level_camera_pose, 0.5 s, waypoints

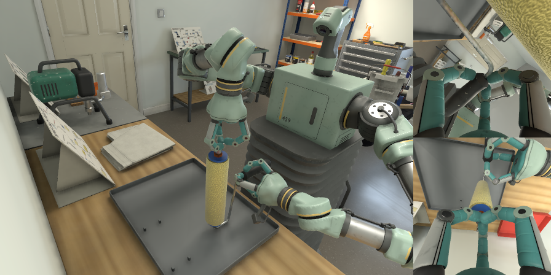R 60 347 552, 0 100 0, 28 0 -96, 3, tips 0 -7 132, 10 0 122, -9 7 130. L 136 481 622, -63 12 77, -77 -25 -59, 22, tips 0 18 128, 21 -8 131, -17 -1 130. Base. Camera 654, 3 50 87, 100 -6 0
R515587388500600500528500404003t500500500i500500500m500500500 L534620406437512577423475441022t500500500i500500500m500500500 B500500500

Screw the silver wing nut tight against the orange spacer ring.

R514584388500600500499500400037t500484500i517513511m484508502 L534621406438512577423475441007t500493496i481509488m518498490
